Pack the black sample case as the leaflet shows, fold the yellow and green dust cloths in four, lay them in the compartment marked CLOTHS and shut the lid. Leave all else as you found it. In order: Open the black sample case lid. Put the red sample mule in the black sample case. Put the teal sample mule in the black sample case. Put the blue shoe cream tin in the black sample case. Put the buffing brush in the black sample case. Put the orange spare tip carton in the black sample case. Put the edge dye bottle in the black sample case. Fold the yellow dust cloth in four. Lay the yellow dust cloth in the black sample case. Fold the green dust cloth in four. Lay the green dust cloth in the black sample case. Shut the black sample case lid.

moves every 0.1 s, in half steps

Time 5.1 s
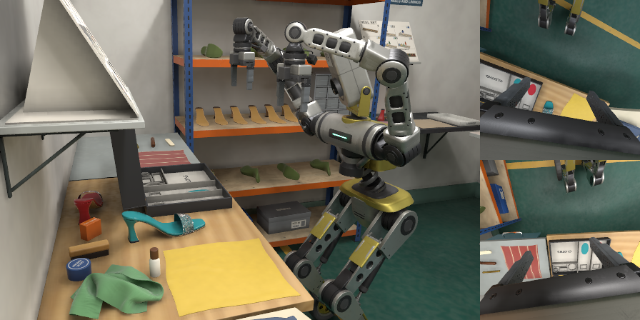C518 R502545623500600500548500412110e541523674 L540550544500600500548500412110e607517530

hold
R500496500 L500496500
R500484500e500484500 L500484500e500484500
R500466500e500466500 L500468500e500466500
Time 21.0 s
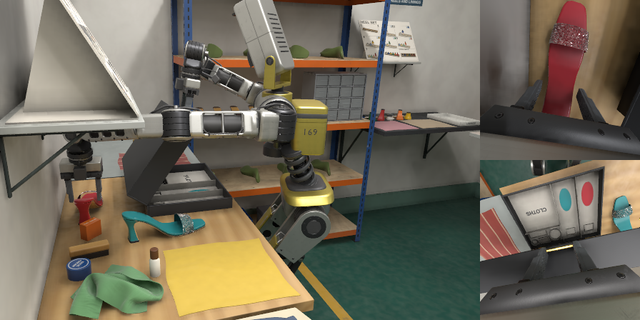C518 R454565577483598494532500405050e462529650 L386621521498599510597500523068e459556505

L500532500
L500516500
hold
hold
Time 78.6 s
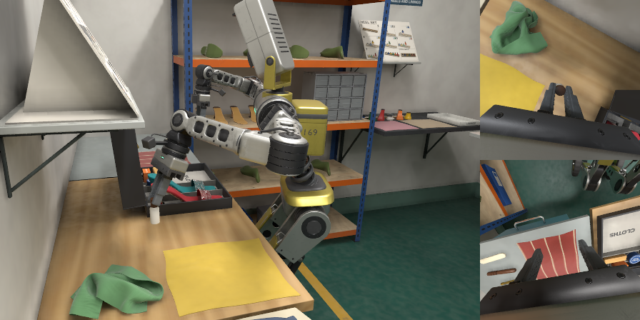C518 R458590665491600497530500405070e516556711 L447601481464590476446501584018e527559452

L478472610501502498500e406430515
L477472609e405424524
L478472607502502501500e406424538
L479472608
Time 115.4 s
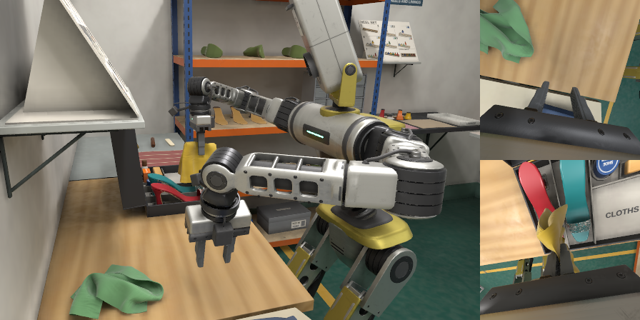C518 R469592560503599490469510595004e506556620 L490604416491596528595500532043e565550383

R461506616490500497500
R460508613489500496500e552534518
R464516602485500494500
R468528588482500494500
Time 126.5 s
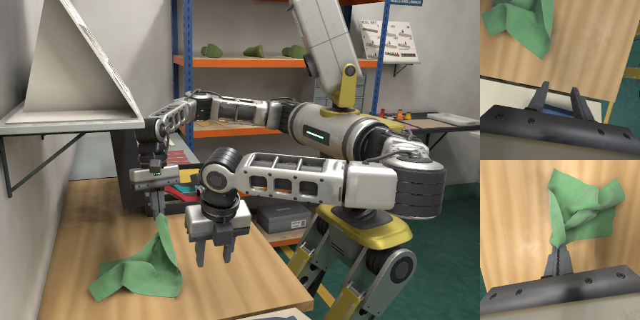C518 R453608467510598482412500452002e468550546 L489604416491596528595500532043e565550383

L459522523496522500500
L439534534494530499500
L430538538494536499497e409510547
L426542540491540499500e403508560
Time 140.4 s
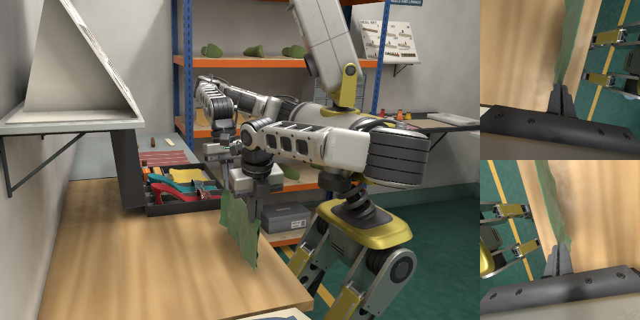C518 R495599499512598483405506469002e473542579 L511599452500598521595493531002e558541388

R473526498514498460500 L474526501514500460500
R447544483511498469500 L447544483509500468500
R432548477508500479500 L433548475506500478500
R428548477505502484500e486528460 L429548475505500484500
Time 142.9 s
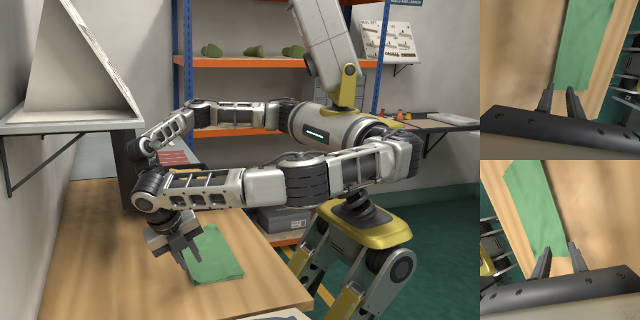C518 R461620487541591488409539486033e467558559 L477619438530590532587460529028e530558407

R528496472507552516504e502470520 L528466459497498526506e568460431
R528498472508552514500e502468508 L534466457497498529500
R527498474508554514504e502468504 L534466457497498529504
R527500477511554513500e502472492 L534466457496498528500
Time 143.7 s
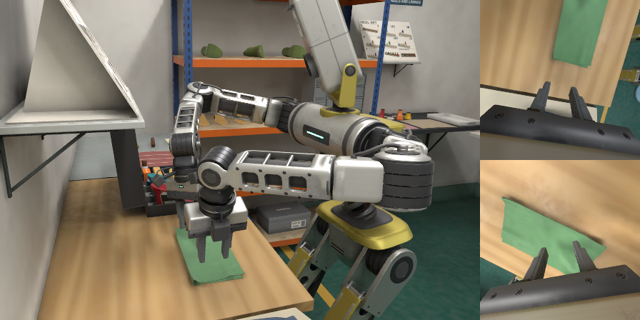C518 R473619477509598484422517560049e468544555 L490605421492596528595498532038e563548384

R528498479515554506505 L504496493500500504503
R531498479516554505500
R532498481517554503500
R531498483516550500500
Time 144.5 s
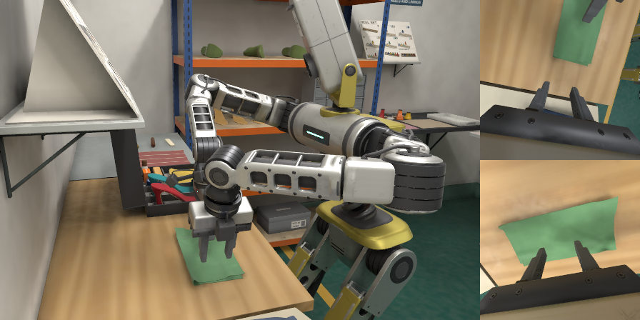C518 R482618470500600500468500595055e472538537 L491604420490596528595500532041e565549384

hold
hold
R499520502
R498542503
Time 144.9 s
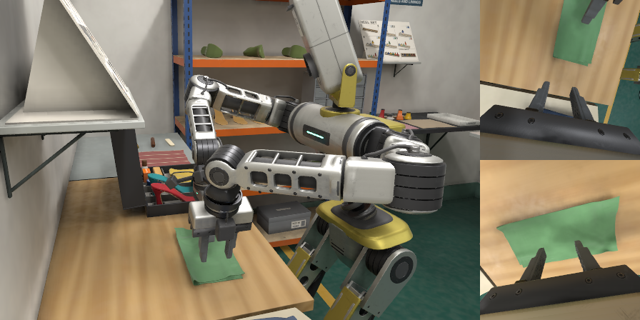C518 R482619470500600500468500595057e472538537 L491604420490596528595500532041e565548384

R497552505
R497548505499502502500
R498538503
R499530502
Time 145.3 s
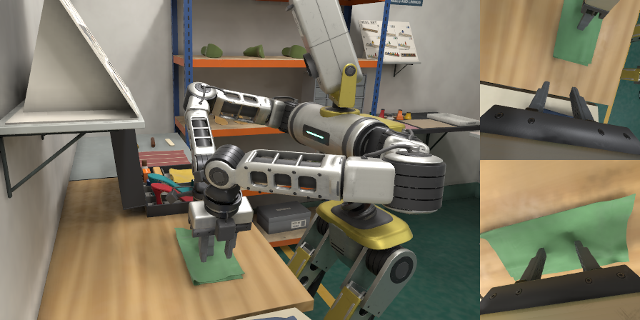C518 R482630471500600500469500595057e471544536 L491604420490596528595500532041e565548384

R500520500
R501510498500500500488
R503504499
R503504502500500500490
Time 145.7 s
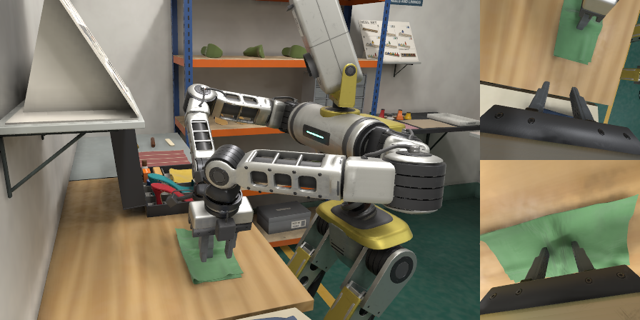C518 R482631471500600500469500595037e471545535 L491604420490596528595500532041e565548384

R503504502500500500490
R503504502501500498490
R505504503501498498490
R505504503500498500490
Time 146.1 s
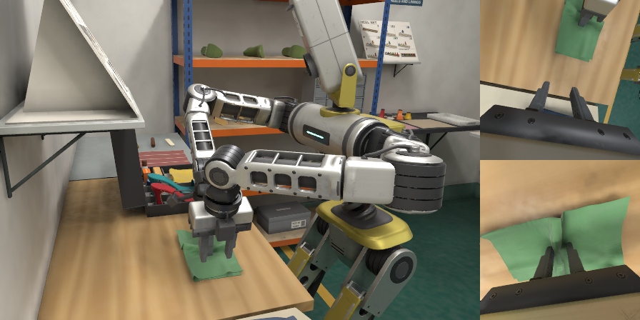C518 R482631471500600500469500595017e471545535 L491604420490596528595500532041e565549384

R505504503500500500490
R503504502500500500492
R503504502501500498492
R503506502501500498495
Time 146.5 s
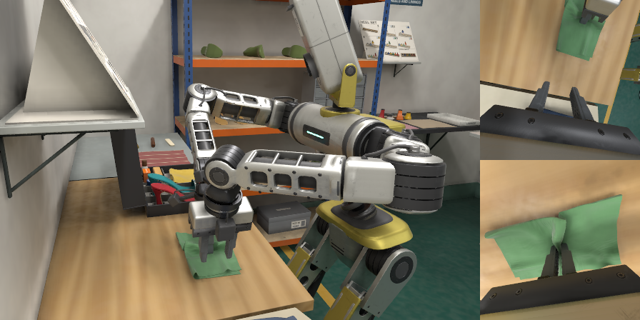C518 R483631471500600500469500595004e471545535 L491604420490596528595500532041e565549384

R503506502
hold
R503502502
R503500502
R502492501
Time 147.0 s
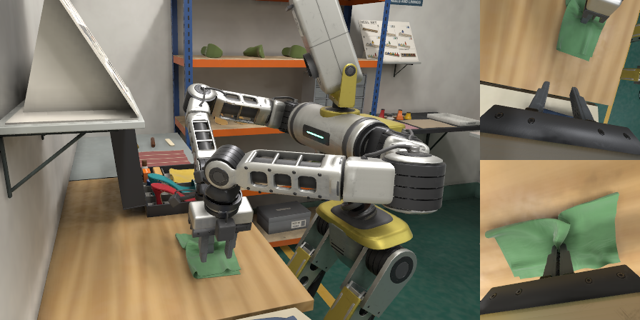C518 R483631472500600500469500595003e471545535 L491604420490596528595500532041e565549384

R499482502
R500474500e503480502
R500472500
R500480500
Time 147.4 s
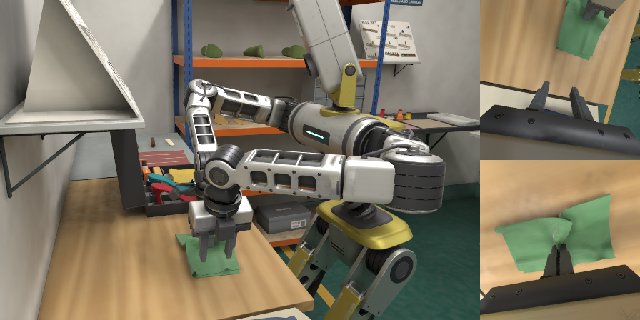C518 R483627472500600500469500595003e471541536 L491604420490596528595500532041e565548384

hold
hold
hold
R500496500
R500470500
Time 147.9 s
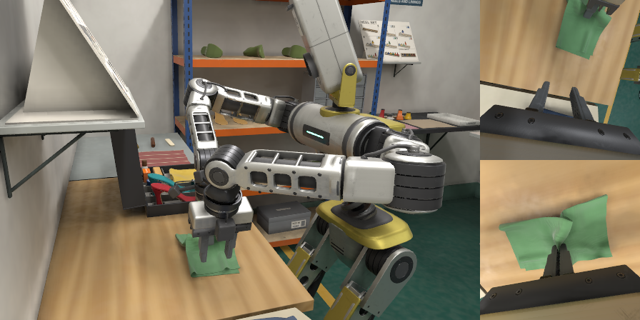C518 R483625472500600500469500595003e471541536 L491604420490596528595500532041e565548384

R500442500
R500422500
R500412500
R500406504
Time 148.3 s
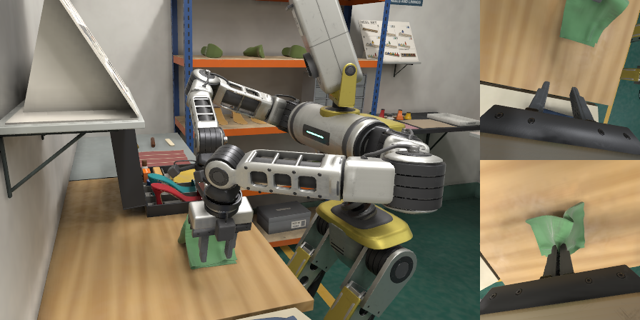C518 R483610472500600500469500595003e473533540 L491604420490596528595500532041e565548384

R498408515
R494418543
R490432573
R486456600e507480603
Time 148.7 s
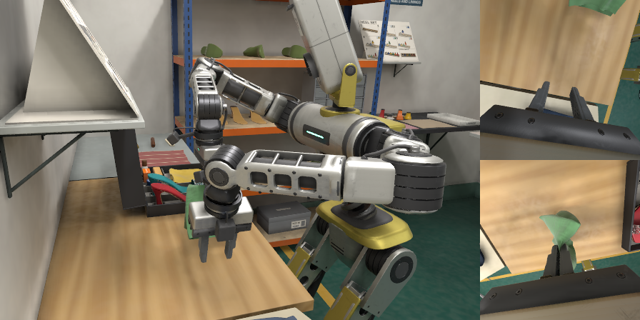C518 R482592481500600500469500595003e475526552 L491604420490596528595500532041e565548384

R483478617e512494620
R483490626
R483494629
R482494628502498501500
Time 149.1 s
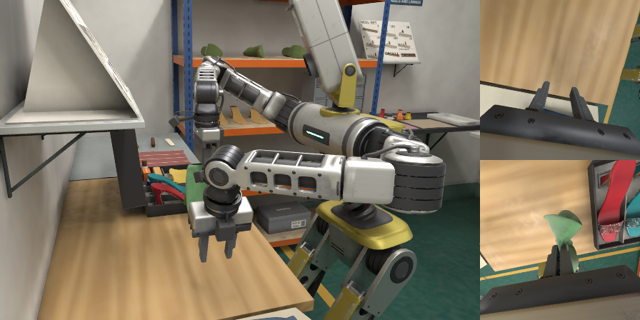C518 R479589503500600499469501595003e478527579 L491604420491596528595500532041e565548384

R482494628
R478496626500500500500
R474496626498500499500
R471498626495500497500
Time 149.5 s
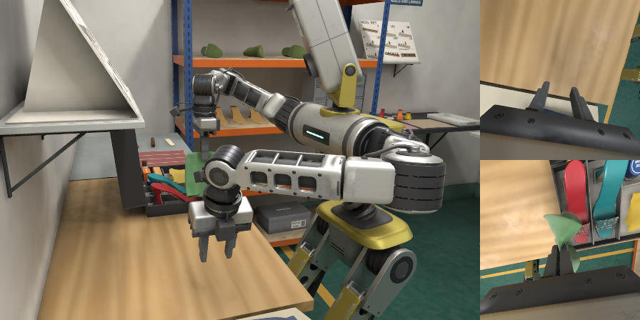C518 R474587533500600498468502595003e490539605 L491604420490596528595500532041e565548384

R468500624493500496500
R462502621493500496500
R459502619490500497500
R458502621489500496500
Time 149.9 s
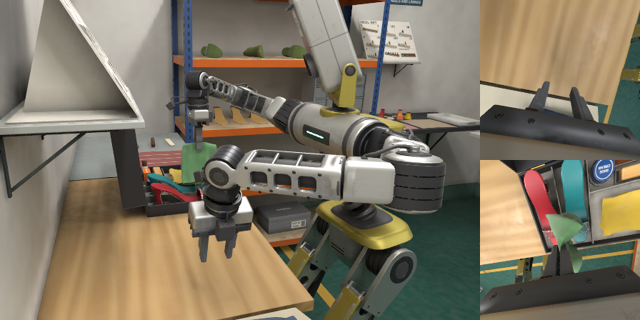C518 R468587556503600492468509594003e505556620 L491604420490596528595500532041e565548384

R460504622489500496500
R462512614487500495500e539542516
R464522602485500494500e526534508
R472536576481500493500e520528505
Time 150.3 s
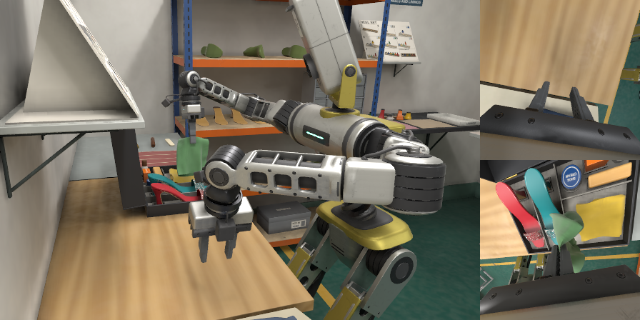C518 R459590583507598479469522593003e514565624 L491604420490596528595500532041e565549384

R482550552476500493500
R485556538475500490500
R486554536475500490500
R486550536476502493500
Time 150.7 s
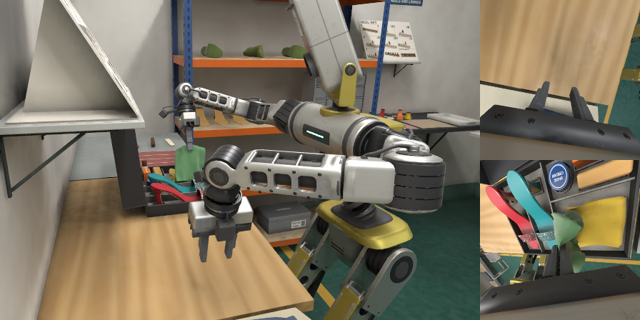C518 R456600592513591462471541587003e518568624 L491604420490596528595500532041e565548384

R487550539476502493500
R486546540476500493500e487476499
R486546540479500492500e477466496
R486546540482500494500e464470491
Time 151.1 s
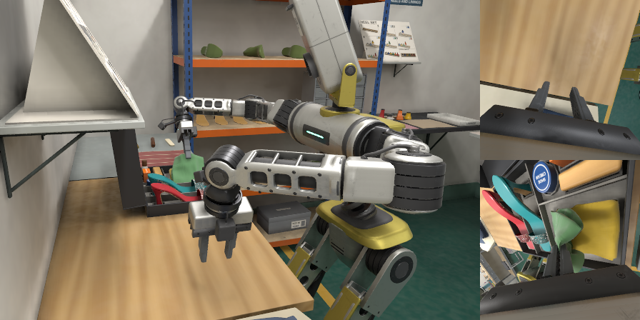C518 R453611601518582446474557578003e515564624 L491604420490596528595500532041e565548384

R486544540484500495500e453474485
R487542539487500495500
R489536535489500496500
R492520521
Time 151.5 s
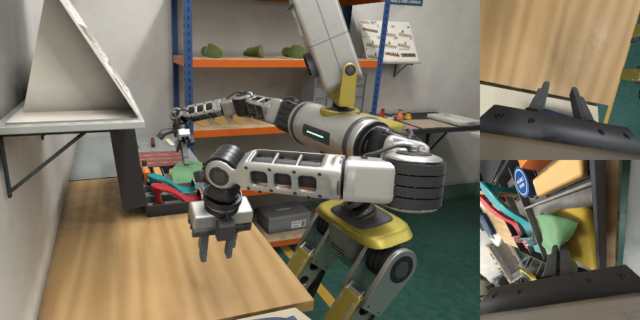C518 R450620609521575438476566571003e504559619 L491604420490596528595500532041e565548384

R496506507
hold
hold
hold
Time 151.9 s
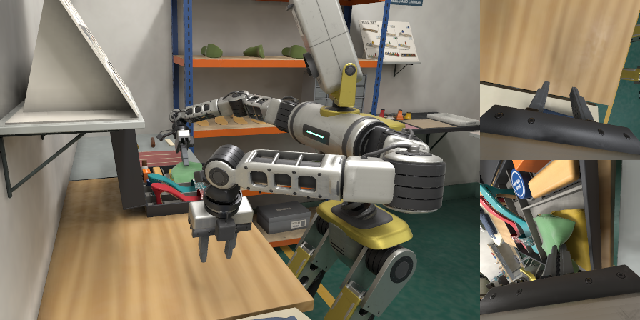C518 R450620610521575437476566571003e503559618 L491604420490596528595500532041e565548384

R500500500500500500517
hold
hold
hold
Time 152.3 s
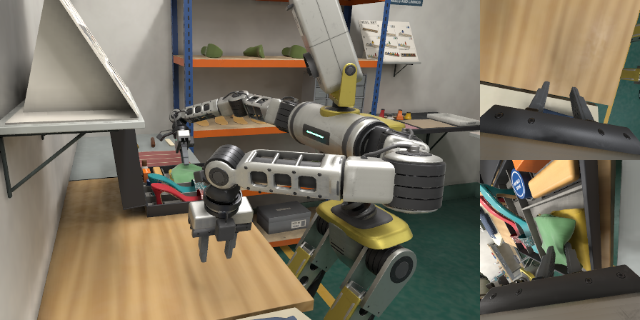C518 R450620610521575437476566571020e503559618 L491604420490596528595500532041e565548384

R499496502
R496476514
R491454520499500502503
R485434503504502505500
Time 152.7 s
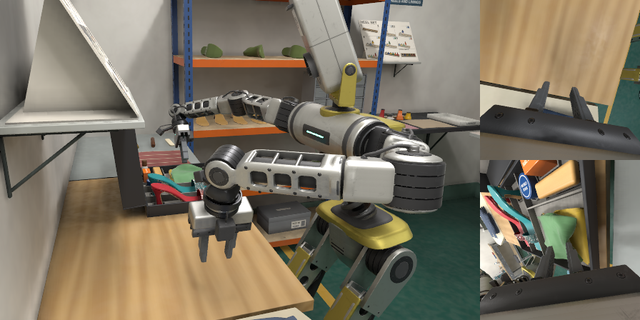C518 R449614612520575437476566571023e502558618 L491604420491596528595500532041e565548384

R480424479509504508507
R473422459514506512500
R464424447516508516507
R458424441519508520500 L500500500
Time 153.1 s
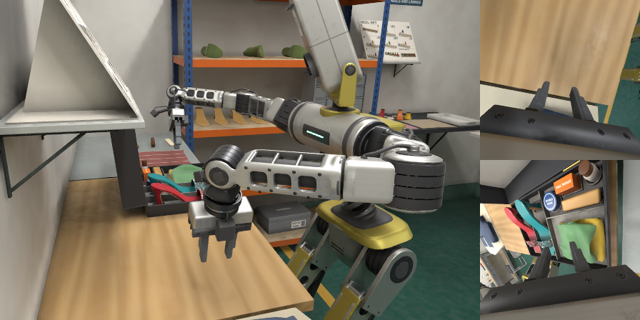C518 R442597603509583445473555579037e507559621 L491604420491596528595500532041e565548384

R458424441519508520507
R458424441519508520500
R458424441519508520506
R458424441518506522500
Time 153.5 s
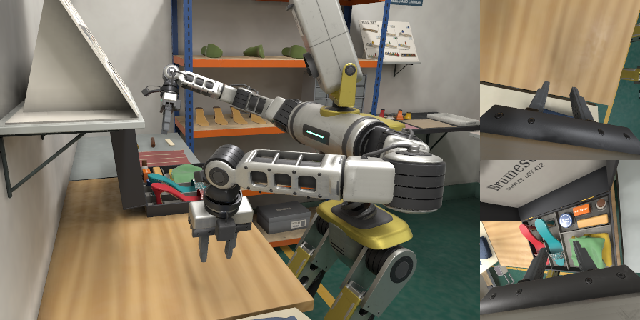C518 R433581591493590458471539588050e505556620 L491604420491596528595500532041e565548384

R458424441518504522507
R460424442518504522500
R460424442518504522507
R459422444518504522500
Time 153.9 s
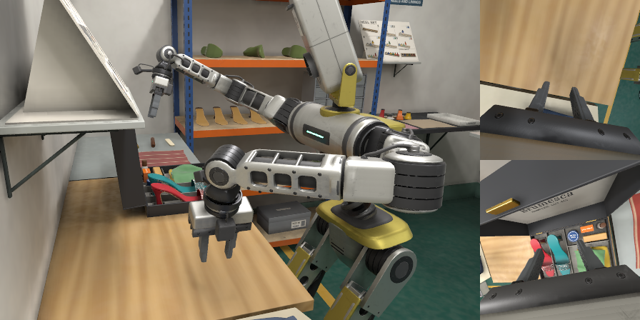C518 R424564578477593471469522592064e498548615 L491604420490596528595500532041e565548384

R457422443518504522507
R458422441518502522500
R460426445518500522504
R468438456513500517500
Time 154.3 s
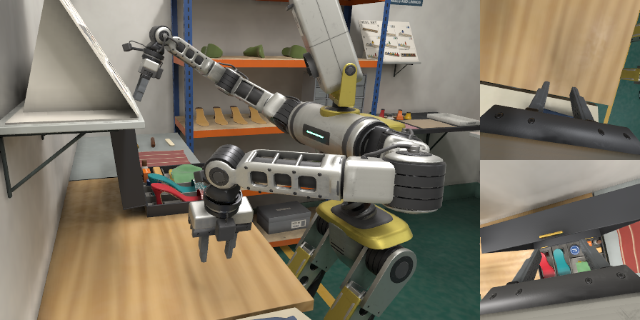C518 R415548566463591483468504595075e491538605 L491604420490596528595500532041e565548384

R477456468509500512500
R488478484505500507500
R496494495
hold
hold
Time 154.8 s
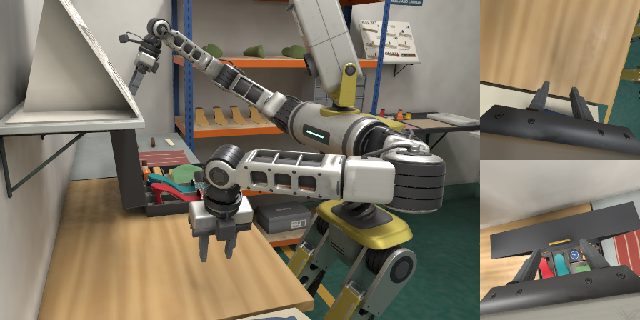C518 R413543563459590486468500595075e488534601 L491604420490596528595500532041e565548384

hold
R492520498500502500496
R484538495500502500493
R480544495
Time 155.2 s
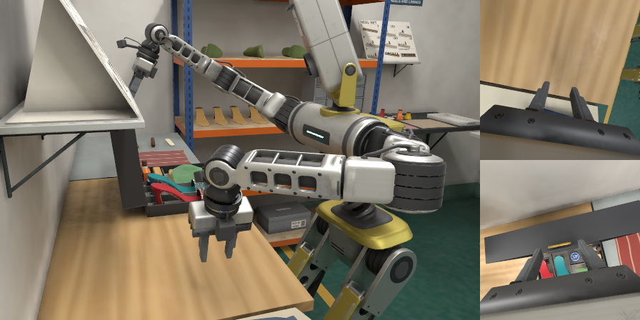C518 R411549563458590486469500595068e488535601 L491604420490596528595500532041e565548384

R482538494501500498500
R489524496
hold
hold
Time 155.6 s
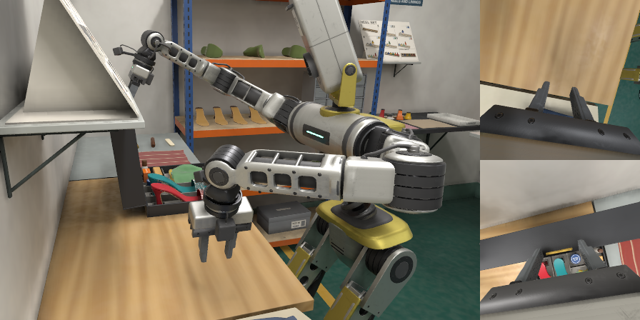C518 R409553562459590487469500595068e487537601 L491604420490596528595500532041e565548384

R503498499499500502460
R500500500500500500460
R500500500500500500460
R499500502500500500490
R499500502500500500490
